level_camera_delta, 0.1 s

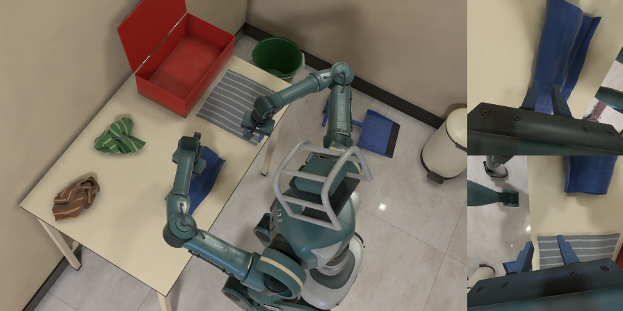R 186 1662 966, -9 100 2, -96 -10 27, 47. L -42 1685 819, 0 100 1, 87 1 -50, 26. Base. Camera 1758, 6 88 47, 100 -7 0

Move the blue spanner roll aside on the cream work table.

R488503486507485503505 L501499501500500500510
